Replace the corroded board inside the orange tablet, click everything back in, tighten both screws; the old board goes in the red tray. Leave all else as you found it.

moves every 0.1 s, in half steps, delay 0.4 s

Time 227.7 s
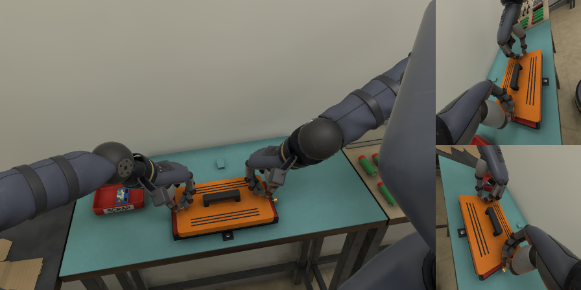C540 R517638373500600500426500567009t515534624i523558625m506558626r490543556l478542551e608562381 L471638365500600500430500428008t516465624i524444625m506441625r490458556l478459551e412561288

R500502502500604500500t502513496i499494498e400500495 L501502506500604498500
R500502502500608498500i499495498 L501500506500608498500
R500502502498608499500e422522490 L503502505500608500500e555512586
R500502502498608499500e424488481 L503502505498608500500
R500502502500604498500e430464475 L505500505498606500500
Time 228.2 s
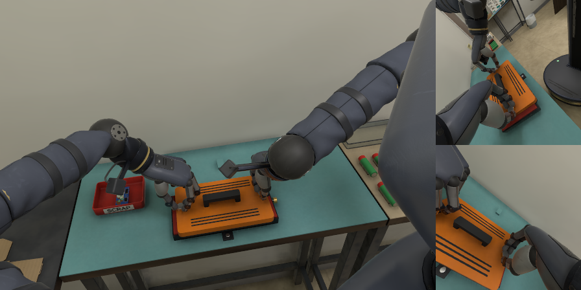C540 R517638373499600500495500600009t515534624i523558625m506558625r490543556l478542551e590565383 L471638365500600500400500498008t515465624i524443625m506440625r490457556l478459551e414572297

R500500502500586498500e451458477 L505500503498586500500
R502502500498562499500e452430464 L505500503498560500500
R502502501498534500500e463428464 L506500501498534500500t497489496i499502499m500506498
R500500502500514500500 L506500501500514500500
Lt497493497i500501499m500504498r500500501l501500501
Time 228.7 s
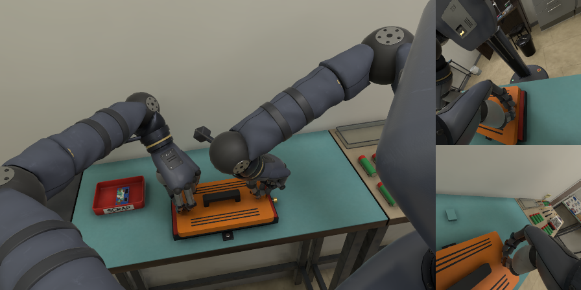C540 R517638373500600500574500568009t515534624i523558625m506558625r490543556l478542551e568563379 L470638366500600501435500576008t515464624i524443625m506440625r490457556l478459551e428575317

Rt502509497i499496499m500495498 Lt498494498m500503499r500501502l501501502
Rt502508498i500497499m500496498 Lt498495499i500501500
Rt501503499i500499499m500498499 Lt499498500i499501500m500501500r500500499l499500500
R502502501500498500500t500499500i500501500m500501500 L504502501500498498500t500501500i499500500m500499500l500500499
R502500501500494500500t500499500i500502500m500502500 L504502501500494498500t500501500i500498500m500498500l500499499
